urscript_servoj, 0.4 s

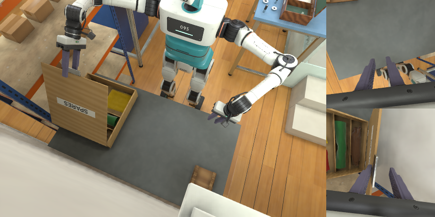R joints 121 60 -95 87 -95 72 -63, 630 -381 1240, 71 1 -71, 71 2 71, 48. L joints 105 63 -102 92 -70 85 28, 476 316 1013, -1 -25 -97, 0 -97 26, 30. Torso joints 393. Base. Camera 911 240 1983, -36 -18 -91, -41 91 -2
servoj([2.1130, 1.0493, -1.6639, 1.5134, -1.6648, 1.2573, -1.1061]) # right
rq_move(159) # right
servoj([1.8250, 1.0913, -1.7738, 1.5989, -1.2207, 1.4792, 0.4837]) # left
rq_move(195) # left
set_torso([0.393])
set_base([0.000, 0.000, 0.0000])

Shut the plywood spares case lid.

servoj([2.0760, 0.9640, -1.6575, 1.3903, -1.6561, 1.2248, -1.1496]) # right
servoj([1.8247, 1.0920, -1.7732, 1.5971, -1.2203, 1.4801, 0.4816]) # left
set_base([-0.023, 0.001, -0.0095])
